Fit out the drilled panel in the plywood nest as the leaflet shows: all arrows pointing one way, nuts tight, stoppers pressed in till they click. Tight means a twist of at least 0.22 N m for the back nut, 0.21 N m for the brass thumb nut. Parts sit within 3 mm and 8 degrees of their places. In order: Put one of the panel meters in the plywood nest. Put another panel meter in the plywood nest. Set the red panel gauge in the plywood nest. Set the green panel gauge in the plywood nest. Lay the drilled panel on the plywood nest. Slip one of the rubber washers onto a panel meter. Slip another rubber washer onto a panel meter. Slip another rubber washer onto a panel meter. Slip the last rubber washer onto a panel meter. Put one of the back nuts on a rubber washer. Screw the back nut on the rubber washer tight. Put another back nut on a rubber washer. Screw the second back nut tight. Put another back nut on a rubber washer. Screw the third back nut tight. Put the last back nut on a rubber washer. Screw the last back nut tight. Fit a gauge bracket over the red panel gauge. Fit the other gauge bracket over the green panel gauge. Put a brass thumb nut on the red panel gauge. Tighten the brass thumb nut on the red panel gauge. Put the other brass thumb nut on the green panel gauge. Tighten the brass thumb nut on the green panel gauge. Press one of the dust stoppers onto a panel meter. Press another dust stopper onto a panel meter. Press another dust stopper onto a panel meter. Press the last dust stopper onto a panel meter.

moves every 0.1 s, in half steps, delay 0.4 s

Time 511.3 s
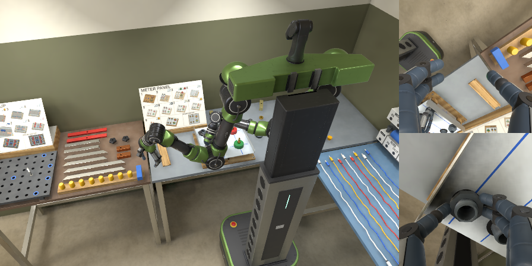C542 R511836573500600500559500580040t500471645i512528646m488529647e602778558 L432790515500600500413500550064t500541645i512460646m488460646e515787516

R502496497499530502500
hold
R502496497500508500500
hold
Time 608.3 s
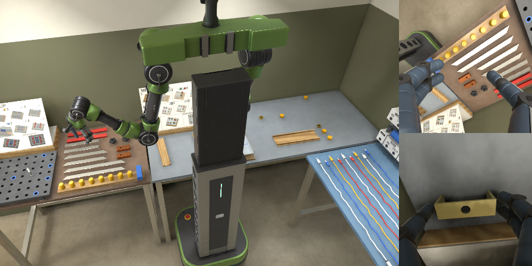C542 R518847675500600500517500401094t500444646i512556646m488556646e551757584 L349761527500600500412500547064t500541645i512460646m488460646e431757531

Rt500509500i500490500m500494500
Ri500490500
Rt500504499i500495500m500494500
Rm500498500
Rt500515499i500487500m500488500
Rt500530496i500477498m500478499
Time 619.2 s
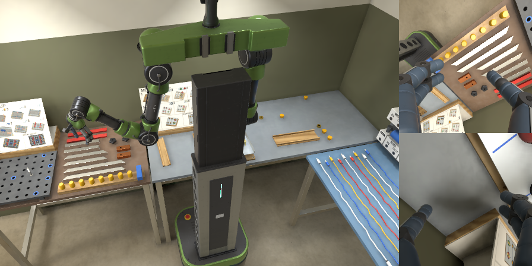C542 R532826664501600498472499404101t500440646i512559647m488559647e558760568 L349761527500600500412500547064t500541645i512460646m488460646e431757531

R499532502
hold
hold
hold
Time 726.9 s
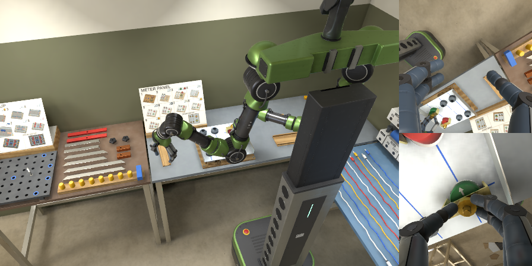C542 R557827591500600500598500481022t500480644i512516646m488522647e647757542 L454761495500600500412500547064t500541645i512460646m488460646e537757499

R543458616498424499500t500499501
R557464640497406501500
R569468652497396501500
R579468653499394502500
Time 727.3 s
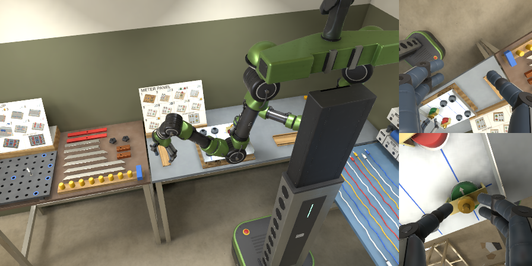C542 R558822593500600500599500487038t500472645i512527646m488527647e647757543 L454761495500600500412500547064t500541645i512460646m488460646e537757499

R588466651503394502500
R599466644516394505500
R607466634530396508500
R614470625546398508500
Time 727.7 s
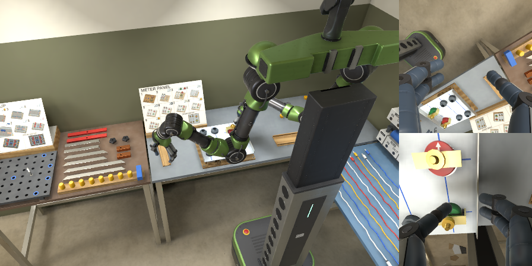C542 R566816613501600499595499532039t500471646i512527647m488528647e641753556 L454761495500600500412500547064t500541645i512460646m488460646e537757499

R620472616557402506500
R625472611564406494500
R632474607564408482500
R637474603552412466500
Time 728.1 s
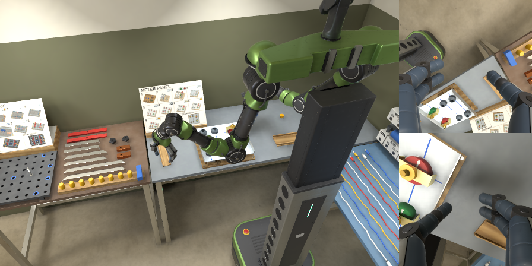C542 R580811637498600506562497579039t500471646i512528647m488528647e638745574 L454761495500600500412500547064t500541645i512460646m488460646e537757499

R641472599536414454500
R646472595514414445500
R653470592493414440500
R656470587472412442500
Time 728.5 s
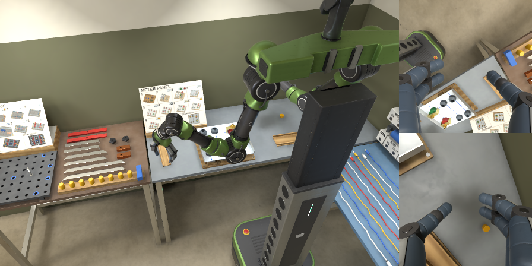C542 R599807656486593533515469594039t500471646i512528647m488528647e645746575 L454761495500600500412500547064t500541645i512460646m488460646e537757499

R660470580458412445500
R665470571454410457500
R668468561456408468500
R674468551468408479500
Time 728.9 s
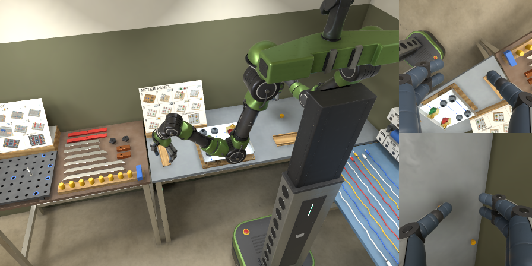C542 R622803672491591540462460583039t500471646i512528647m488528647e648742583 L454761495500600500412500547064t500541645i512460646m488460646e537757499

R676470543482408487500
R678472533493408491500
R679474526501408494500
R680474517505410496500
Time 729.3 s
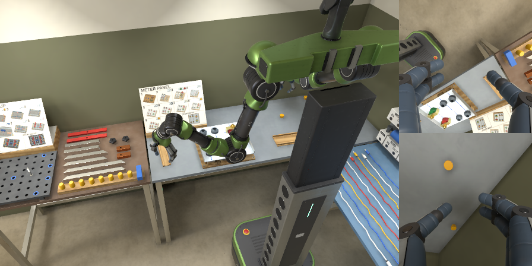C542 R647799684501599516420491559039t500471646i512528647m488528647e650726602 L454761495500600500412500547064t500541645i512460646m488460646e537757499

R678476512505412496500
R664478506506418497500
R645480502506428497500
R612484499506444497500
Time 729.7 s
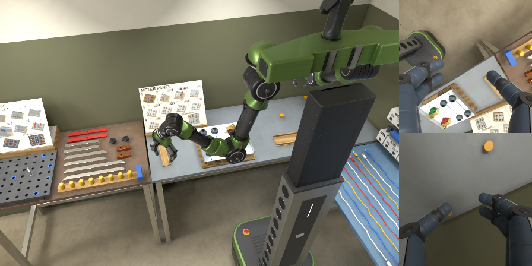C542 R674794690499600507401498514039t500471646i512528647m488528647e662727602 L454761495500600500412500547064t500541645i512460646m488460646e537757499

R581486496504462498500
R547492495504478498500
hold
hold
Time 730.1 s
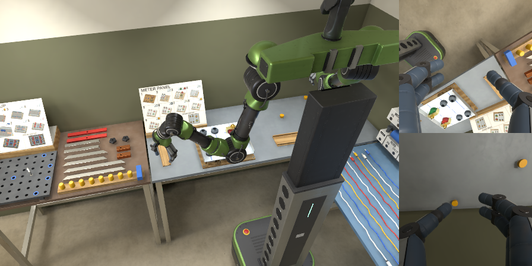C542 R700791691496600508405498469039t500471646i512528647m488528647e675733596 L454761495500600500412500547064t500541645i512460646m488460646e537757499

hold
R501498498500500500500
hold
hold
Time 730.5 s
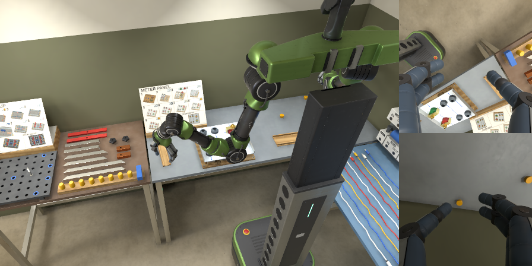C542 R711790691495599509412500453039t500471646i512528647m488528647e679735593 L454760495500600500412500547064t500541645i512460646m488460646e537757499

B503500500
B512500500
B524500500
R497502505 B536500501
B544501501
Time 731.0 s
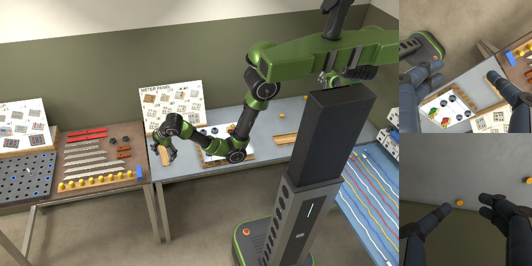C542 R711790691496599509412500453039t500471646i512528647m488528647e680735593 L454761495500600500412500547064t500541645i512460646m488460646e537757499

B549501501
B549501500
B545500500
B537500500
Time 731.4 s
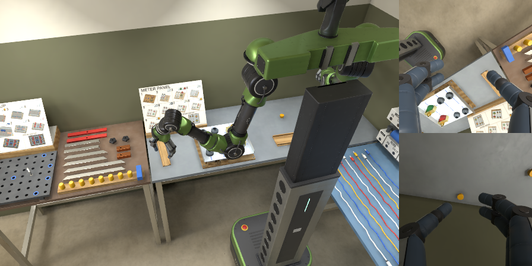C542 R708789701495599510412501453039t500471646i512528647m488528647e677735602 L452760504500600500412500547064t500541645i512460646m488460646e535757508

B526500501
B513500501
hold
hold
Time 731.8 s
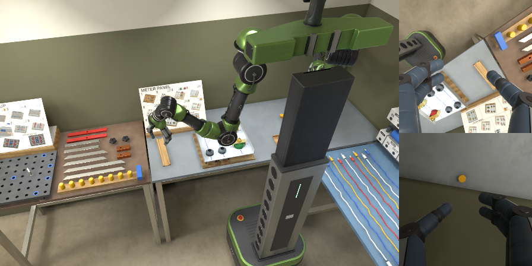C542 R702790723496600509412500453039t500471646i512528647m488528647e672735621 L446761526500600499412501547064t500541645i512460646m488460646e529757527

hold
hold
hold
hold
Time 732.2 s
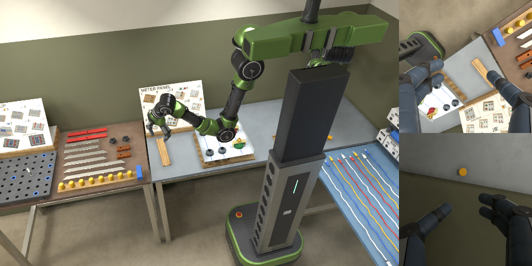C542 R701790726496599509412500453039t500471646i512528647m488528647e670736628 L445761529500600500411500546064t500541645i512460646m488460646e528757534

hold
hold
hold
R500498496 L500500496
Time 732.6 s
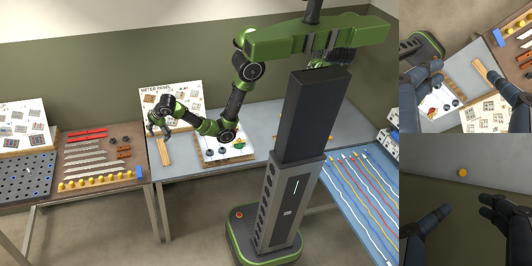C542 R701790726496600509412500453039t500471646i512528647m488528647e670735628 L445761529500600500411500546064t500541645i512460646m488460646e528757534

R501506498e500504504 L501508498e499508502
R500520500e500516504 L500520500e499520502
R500534500e501534503 L502534501e500536500
R500548500e499546502 L500548500e500548500
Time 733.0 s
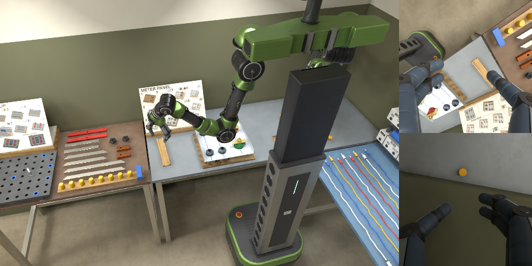C542 R701790726496599509412500452039t500471646i512528647m488528647e670735628 L445761529500600500411500546064t500541645i512460646m488460646e528757534

R501560498e499554502 L501560498e503556502
R500568496e499556502 L500570496e508560502
R502564497e499556502 L502568497e506558501
R501560498e499556502 L501562498e503558502
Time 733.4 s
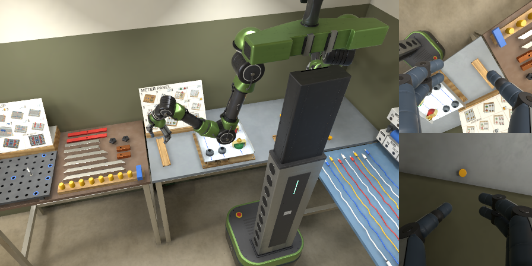C542 R701793726496600509412500453039t500471646i512528647m488528647e670737628 L445764529500600500411500546064t500541645i512460646m488460646e528760534

R501556498e501556503 L501558498e502558501
R501556498e499556502 L501556498e500558500
R499554497e499556502 L501554498e497556501
R499554497e499556502 L501554498e498556499
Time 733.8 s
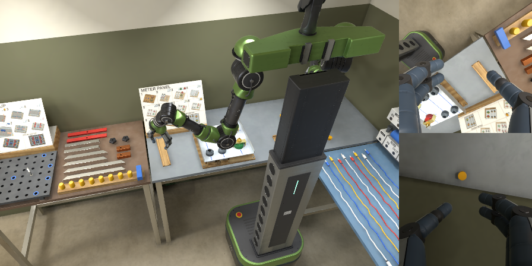C542 R701804726496599509412500453039t500471646i512528647m488528647e670746628 L445775529500600500411500546064t500541645i512460646m488460646e529769534

R499554497e499556502 L499554497e498556499
R501554498e501554503 L499556497e500556500
R501554498e501554503 L501554498e500556500
R501554498e501554503 L501554498e500556500
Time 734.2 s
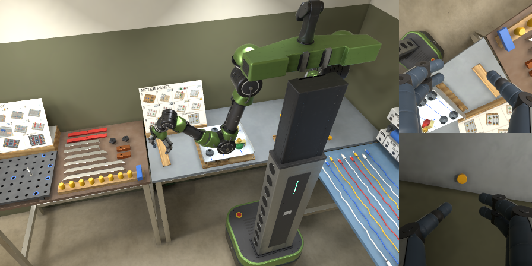C542 R701813726496599509412500453039t500471646i512528647m488528647e670755628 L445784529500600500411500546064t500541645i512460646m488460646e529778534

R501554498e499554502 L501556498e500556500
R501554498e499554502 L501556498e500556500
R501552498e499554502 L501554498e500556500
R501546498e499554502 L501548498e496554500
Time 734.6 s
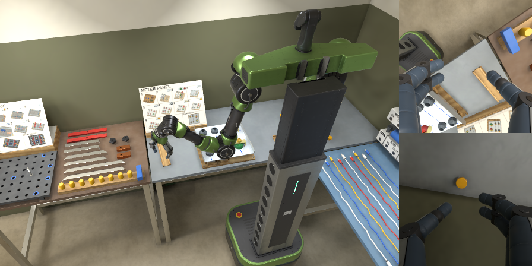C542 R701822726496599509412500453039t500471646i512528647m488528647e670764628 L445793529500600500411500546064t500541645i512460646m488460646e529787534

R501536498e499550502 L501536498e491548499
L499522497
hold
hold
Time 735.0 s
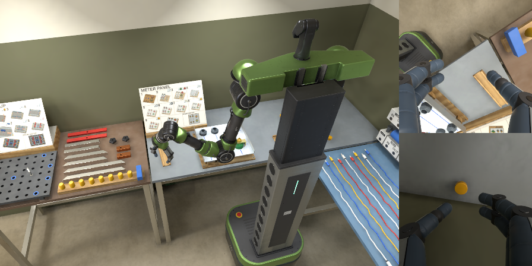C542 R701830726496599509412500453039t500471646i512528647m488528647e670773628 L445801529500600500411500546064t500541645i512460646m488460646e529796534

hold
R503508499497492498500
R505518503495482497500
R508532507490468494500 L501500498
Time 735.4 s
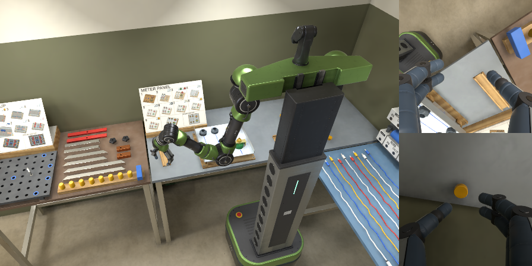C542 R701834727496599509412500452039t500471646i512528647m488528647e670779628 L445805529500600500411500546064t500541645i512460646m488460646e527802534

R510546511487460490500
R508558510489464491500
R506564506492474493500
R503558502497486498500
R503544499
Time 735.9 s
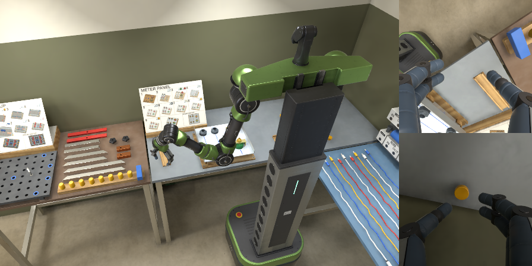C542 R701836727496600506416500446039t500471646i512528647m488528647e670778630 L445805529500600500411500546064t500541645i512460646m488460646e528802534

R501526498
hold
hold
R499500497
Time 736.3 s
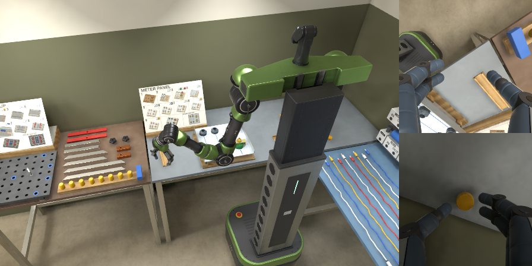C542 R703846728500600500426500433039t500471646i512528647m488528647e671774633 L445805529500600500411500546064t500541645i512460646m488460646e528802534

hold
hold
hold
hold
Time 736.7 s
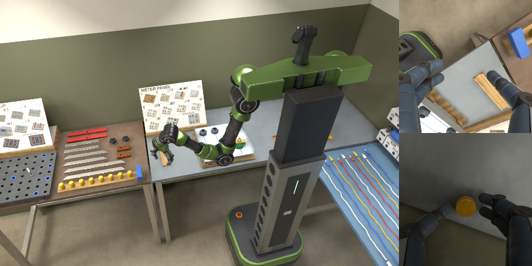C542 R703849728500600500427500432039t500471646i512528647m488528647e672773634 L445805529500600500411500546064t500541645i512460646m488460646e528802534

R499500497
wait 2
Rt500505500i500495500m500494500
hold
Rt500505500i500495500m500494500
Rt500505500i500495500m500495500
Rt500501500i500499500m500499500
Rt500509497i500494498m500493498
Rt500517493i500488496m500486495
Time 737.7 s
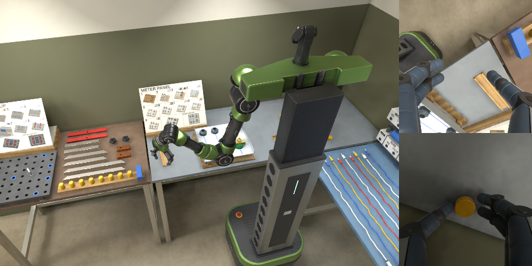C542 R702850728500600500427500432033t500474646i512524647m488524647e672773634 L445805529500600500411500546064t500541645i512460646m488460646e528802534

Rt500516494i500488496
R499490497i500488497m500487496
R499474497t500514495i500487496m500486495
R499444497
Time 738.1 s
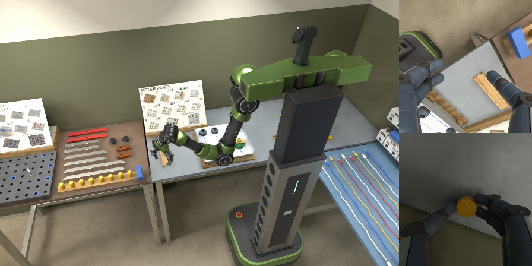C542 R702850728500600500427500432024t500479645i512520646m488520647e672773634 L445805529500600500411500546064t500541645i512460646m488460646e528802534

R501408498
R484390488500496500500
R453388473500490500500
R414412449500482500500
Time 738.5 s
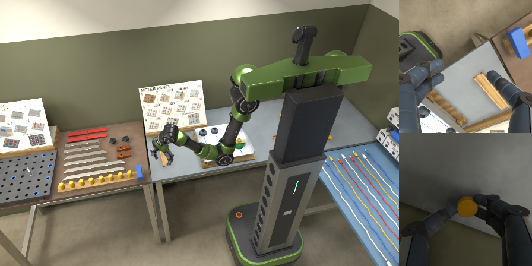C542 R702849728500600500427500432020t500481644i512519646m488519646e671774634 L445805529500600500411500546064t500541645i512460646m488460646e528802534

R380446432498476499500
R358474419497472501500
R347490413497470501500
R344496411499468502500
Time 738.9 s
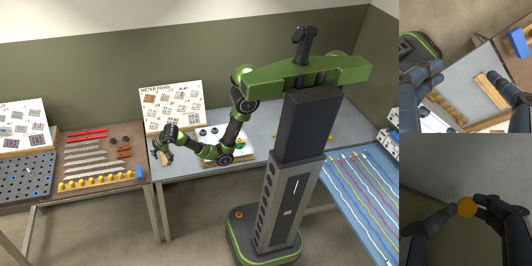C542 R700834727500600501428500431020t500481644i512519646m488519646e670778630 L445805529500600500411500546064t500541645i512460646m488460646e528802534

R344498411499468502500
R344498411499468502500
R344498411497468501500
R344498411497468501500
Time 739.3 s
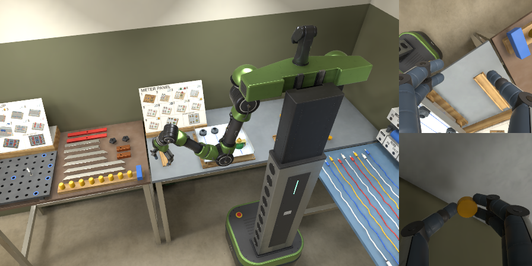C542 R680827716500600501438501422020t500481644i512519646m488519646e661789618 L445805529500600500411500546064t500541645i512460646m488460646e528802534

R344498411497468501500
R344498411499468502500
R344498411499468502500
R344498411499468502500
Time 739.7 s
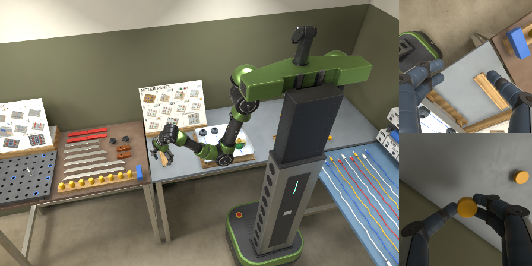C542 R655826703500600501453501412020t500481644i512519646m488519646e653796605 L445805529500600500411500546064t500541645i512460646m488460646e528802534

R345498412499468502500
R345498412499468502500
R345498412499468502500t500513496m500487496
R345498412499468502500
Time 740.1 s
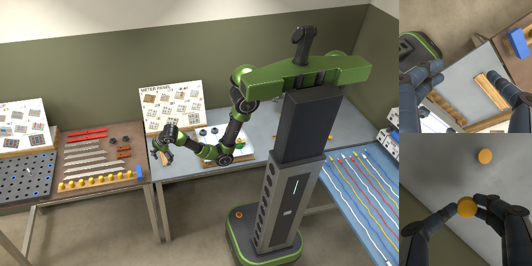C542 R630826689500600500469501405020t500481644i512519646m488519646e648800594 L445805529500600500411500546064t500541645i512460646m488460646e528802534

R345498412499468502500
R345498412499468502500
R345498412499468502500t500512496i500489496m500489496
R345498412499468502500t500511496i500490496m500490496
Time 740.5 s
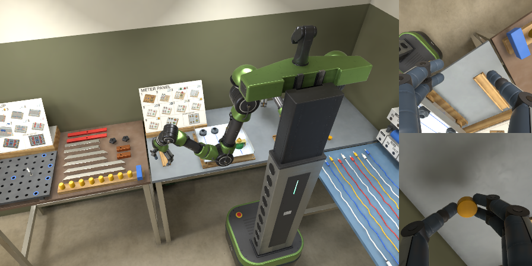C542 R605825675501600500486500401020t500481644i512519646m488518646e643801588 L445805529500600500411500546064t500541645i512460646m488460646e528802534

R345496412499468502500i500491497
R345496412499468502500t500511497m500491497
R345496412499468502500
R345496412499468502500i500490497m500490497
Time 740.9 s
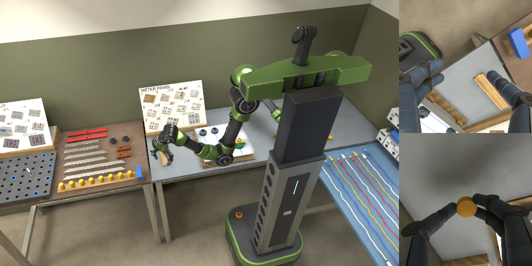C542 R580825662501600500503500400020t500480644i512519646m488518646e637800586 L445805529500600500411500546064t500541645i512460646m488460646e528802534

R345494412499468502500
R345494412499468502500
R347494413499468502500t500510497i500492497m500492497
R347496413499468502500t500509497
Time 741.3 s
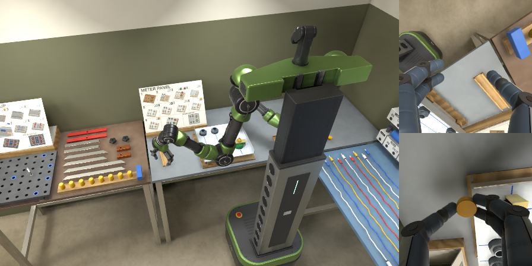C542 R555825648501600500521500402021t500480645i512519646m488518646e627797585 L445805529500600500411500546064t500541645i512460646m488460646e528802534

R347494413499470502500i500493497
R355496415499470502500t500508497i500493498m500493498
R369498423501474503500t500509497
R396504439501478503500t500510497i500492498m500492498
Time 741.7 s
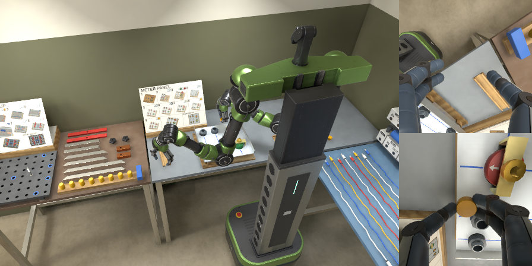C542 R534824636501600500536500407021t500480645i512519646m488518646e613792585 L445805529500600500411500546064t500541645i512460646m488460646e528802534

R429512459501484503500i500491497m500491497
R463516476
R485512489
Rt500509497i500492497m500492497
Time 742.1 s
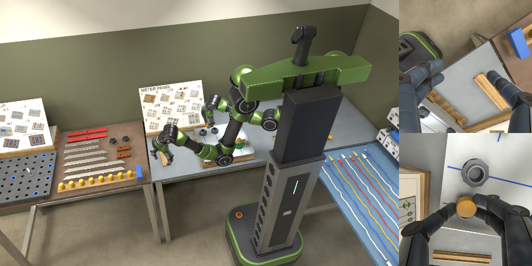C542 R507824621501600500552499415021t500480645i512519646m488518646e598782583 L445805529500600500411500546064t500541645i512460646m488460646e528802534

R501500498499500502500
hold
hold
hold
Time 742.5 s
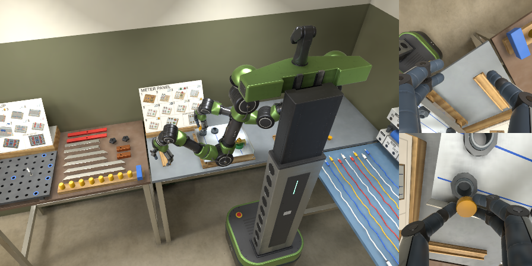C542 R497826616501600500558499419021t500480645i512519646m488518646e591777581 L445805529500600500411500546064t500541645i512460646m488460646e528802534

R505500503
R509500505t500510496m500491497
R512502507
R512502507
R512502507t500512496i500490497m500490497
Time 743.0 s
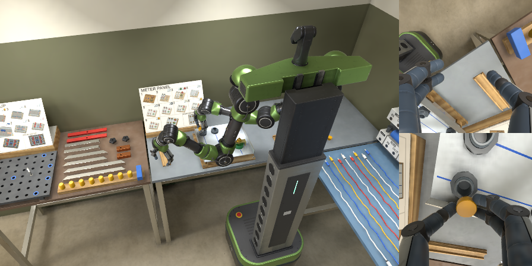C542 R497827616500600499558499419021t500480645i512519646m488518646e591777581 L445805529500600500411500546064t500541645i512460646m488460646e528802534

R512500507502500501500t500513495i500489496m500489496
R512500507t500514495m500488496
R512500507
R512502507i500488496
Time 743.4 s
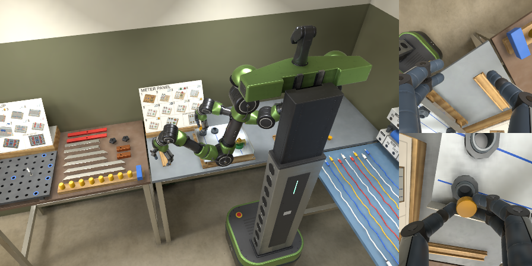C542 R498827617500600499558499419021t500480644i512519646m488518646e592777582 L445805529500600500411500546064t500541645i512460646m488460646e528802534

R513502505
R511506504
R508508502
R504510500
